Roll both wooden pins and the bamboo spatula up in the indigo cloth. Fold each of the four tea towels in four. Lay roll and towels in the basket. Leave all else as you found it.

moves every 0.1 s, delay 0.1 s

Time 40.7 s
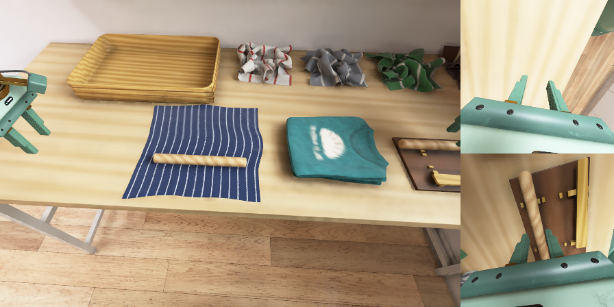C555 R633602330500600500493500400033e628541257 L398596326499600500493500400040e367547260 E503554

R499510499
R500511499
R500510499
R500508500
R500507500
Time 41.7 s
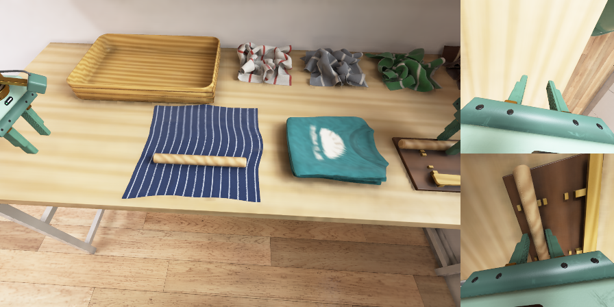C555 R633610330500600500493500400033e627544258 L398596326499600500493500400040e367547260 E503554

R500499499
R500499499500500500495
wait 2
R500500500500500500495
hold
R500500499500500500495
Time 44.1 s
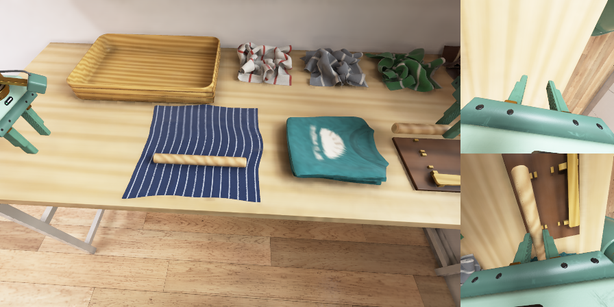C555 R618595330500600500493500400023e628539257 L398596326499600500493500400040e367547260 E503554

R463499499
R460499499
R458499499
R455500499
R453500499500500500500
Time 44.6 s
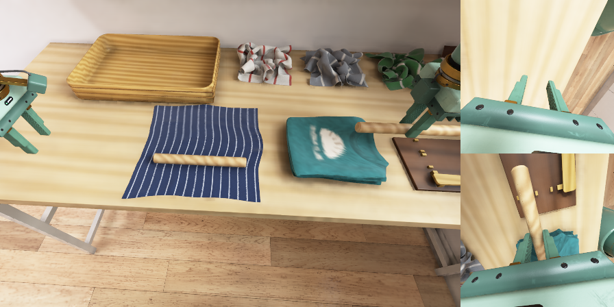C555 R596595330500600500492500400023e625540263 L398596326499600500493500400040e367547260 E503554

R451499499
R450499500
R449500500
R448500499
R448500500e473507524
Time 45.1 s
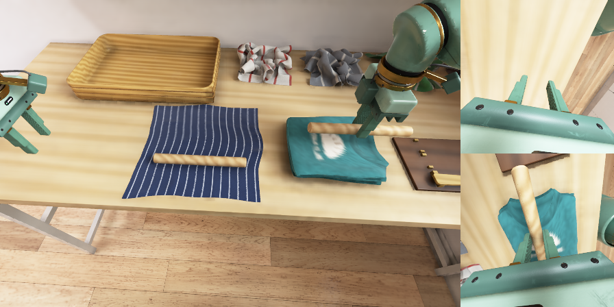C555 R569595330500600500492500400023e616541275 L398596326499600500493500400040e367547260 E503554

R448500500e469508524
R448500500
R449499500
R449500499
R450500500
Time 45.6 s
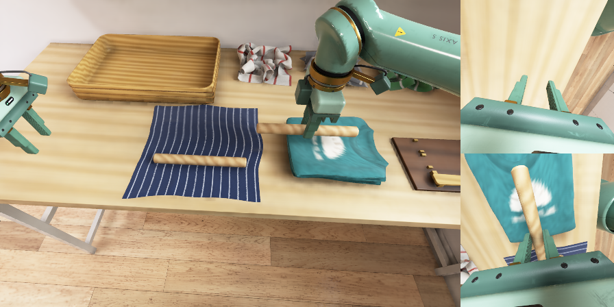C555 R540596331500600500492500400023e598544288 L398596326499600500493500400040e367548260 E503554

R453500500
R455499500
R458499500e463503511
R460500500e465504508
R463501500e467502506
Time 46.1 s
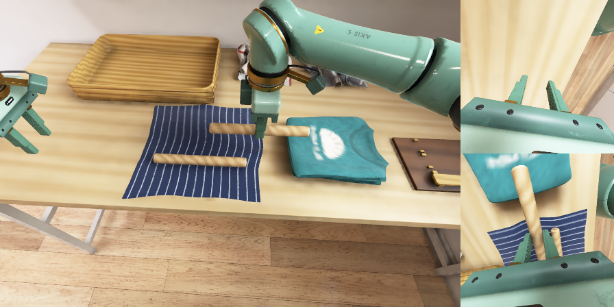C555 R514596331500600500492500400023e577545297 L398596326499600500493500400040e367548260 E503554

R467500500e469501504
R472500499
R475501499
R478503500
R480505500
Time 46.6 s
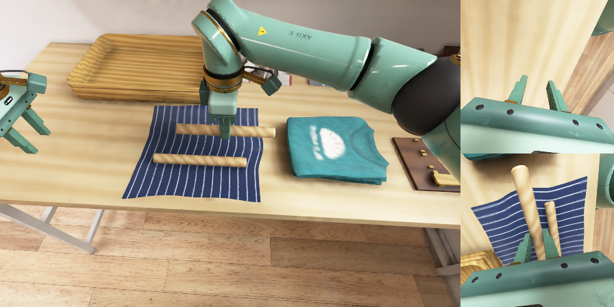C555 R496596332500600500492500400023e561545299 L398595326499600500493500400040e367547260 E503554

R481509499
R482513499
R484515500
R487515500
R491513499
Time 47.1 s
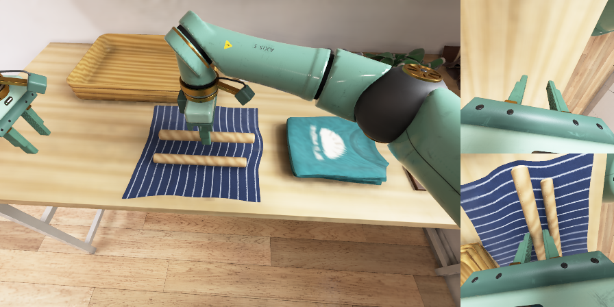C555 R486602332500600499492499400023e550548298 L398596326499600500493500400040e367547260 E503554

R494511499
R497508500
R499506500
R500505499
R501504499
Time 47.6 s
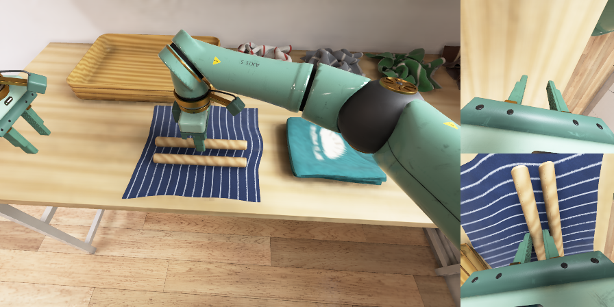C555 R483608332500600500492500400023e547551297 L398596326499600500493500400040e367547260 E503554

hold
hold
hold
R500500500
R500501500
R500502499
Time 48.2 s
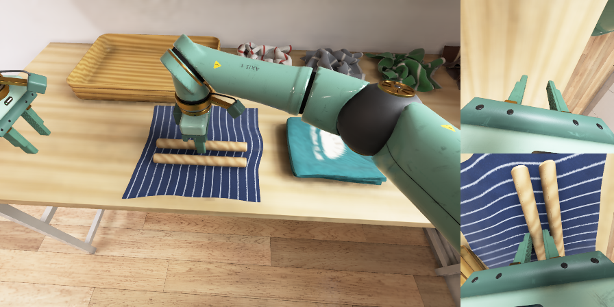C555 R483610332500600500492500400023e547552297 L398596326499600500493500400040e367547260 E503554

R500503499
R500503499
R500502499
R500502500
R500503500
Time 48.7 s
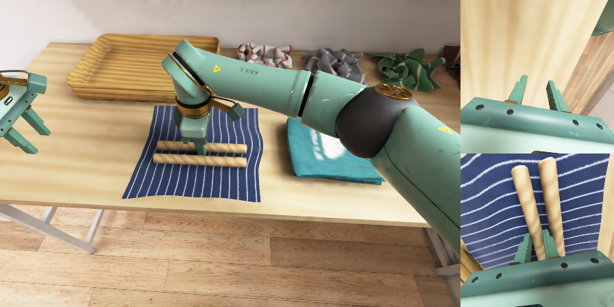C555 R483612332500600500492500400023e547553297 L398596326499600500493500400040e367547260 E503554

hold
R500499499
hold
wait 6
R500500500500500500515
R500500500500500500506
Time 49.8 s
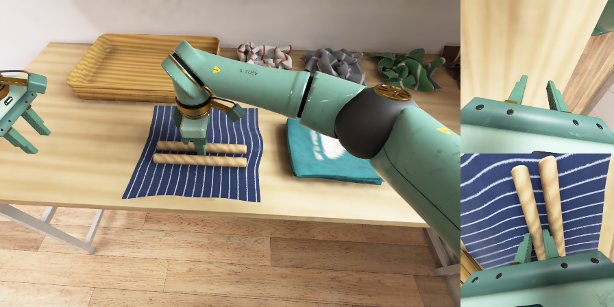C555 R483612332500600500492500400023e546553297 L398596326499600500493500400040e367547260 E503554

R501499500
R501499500
hold
hold
R500499499
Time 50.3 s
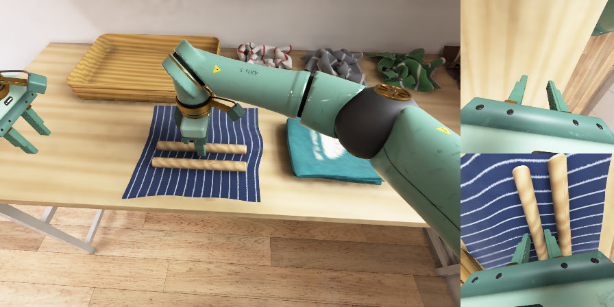C555 R483612332500600500492500400029e546553297 L398596326499600500493500400040e367547260 E503554

R500493499
R500487500
R500486500
R500488499
R500491499
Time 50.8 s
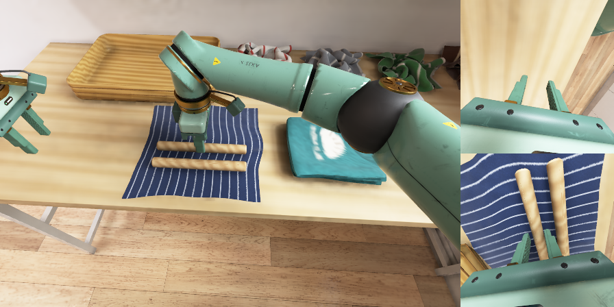C555 R483608332500600500492500400029e547551297 L398596326499600500493500400040e367547260 E503554

R500493499500500499514
R500496497
R500498494500500500524
R500498492
R500499490500500500514
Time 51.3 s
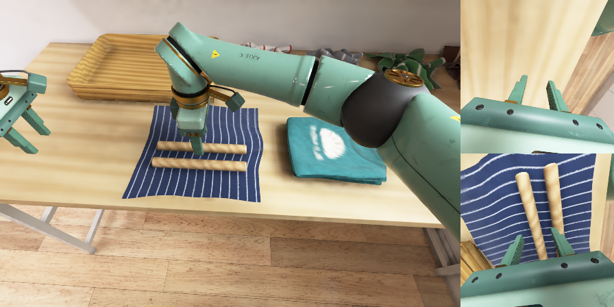C555 R483605331500600500492500400058e547549298 L398596326499600500493500400040e367547260 E503554

R500499491
R500500494
R500501497
R500503498
R500506499
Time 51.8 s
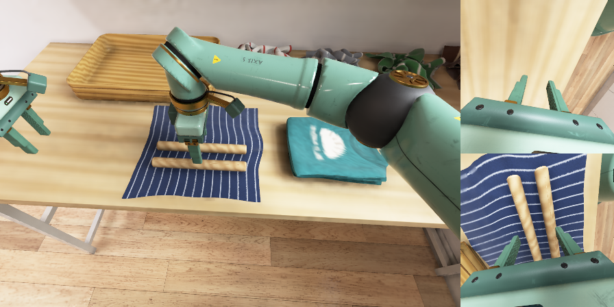C555 R482605327500600500492500400072e549549298 L398596326499600500493500400040e367547260 E503554

R500509499
R500511500
R501511500
R501507500
hold
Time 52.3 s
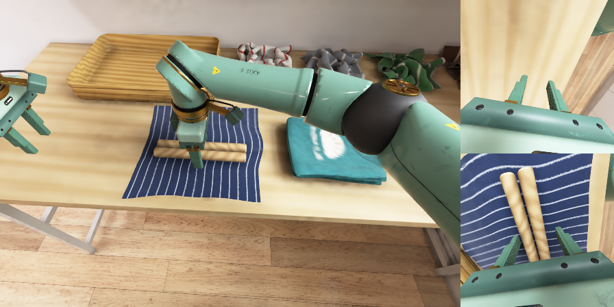C555 R482610327501600500492500400072e548552297 L398596326499600500493500400040e367547260 E503554

hold
hold
R500500499500500500497
R500500498500500500496
R500499498500500500497
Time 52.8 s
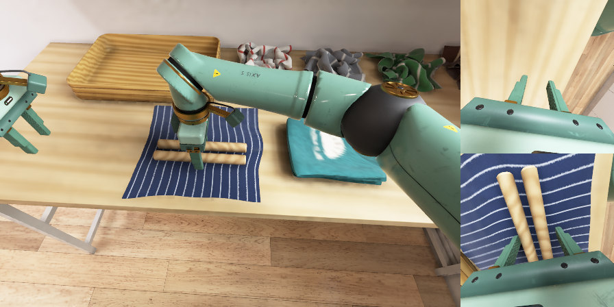C555 R482611327500600500492500400068e548553297 L398596326499600500493500400040e367547260 E503554

R500499499
R500499498500500500497
hold
R500500499500500500497
R500500498
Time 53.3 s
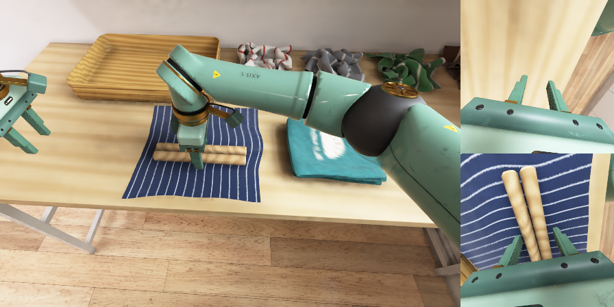C555 R482611326501600500492500400062e549553297 L398596326499600500493500400040e367547260 E503554

R500499498500500500497
R501499498
R500499499500500501497
R500500499
R500500499500500500497
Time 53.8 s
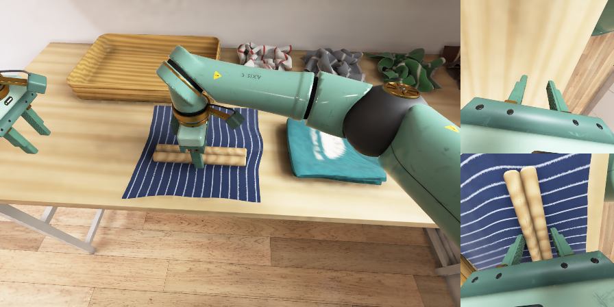C555 R482611326500600500492500400053e549553297 L398596326499600500493500400040e367547260 E503554

hold
R500499500501500500497
hold
R500499500500500500500
hold
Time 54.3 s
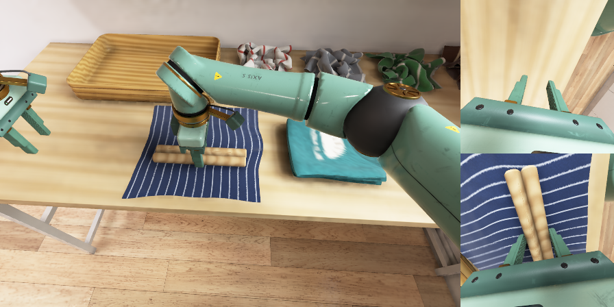C555 R482611326500600500492500400048e549553297 L398596326499600500493500400040e367547260 E503554

hold
R500500499500500500505
hold
R500499499500500500505
hold
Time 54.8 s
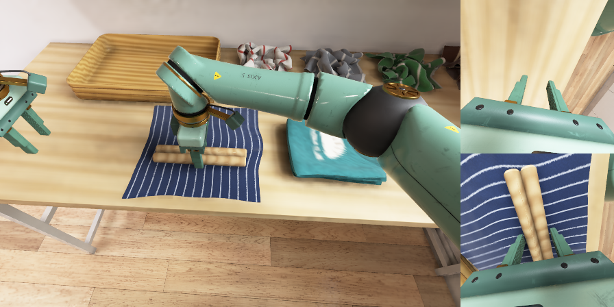C555 R482611326500600500492500400052e549553297 L398596326499600500493500400040e367547260 E503554

hold
R501500500
hold
hold
hold
R500493499
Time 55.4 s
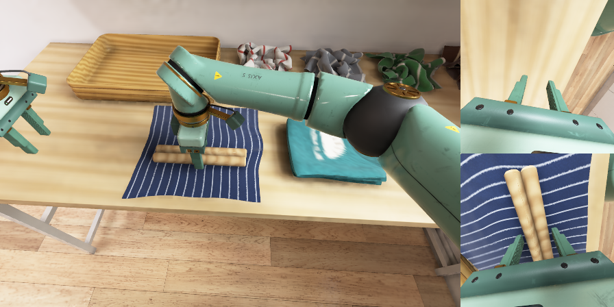C555 R482611326500600500492500400058e549553297 L398596326499600500493500400040e367547260 E503554

R500487499
R501486500
R501487500
R501486499
R502486499500500500497
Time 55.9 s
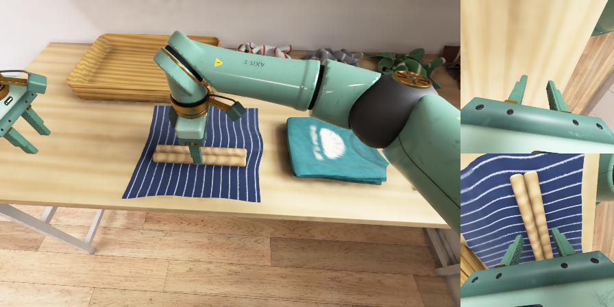C555 R483605326500600500492500400058e550550298 L398596326499600500493500400040e367547260 E503554

R508486499e508496502
R515486498
R524485496
R532485496500500500497
R535489495499500500496
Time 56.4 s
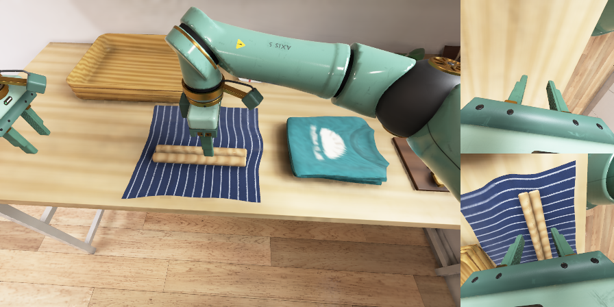C555 R491596325500600501492501400051e557546299 L398595325499600500493500400040e367547260 E503554

R537493495499500499497
R537496495
R537498495
R539500495e536503491
R542500495
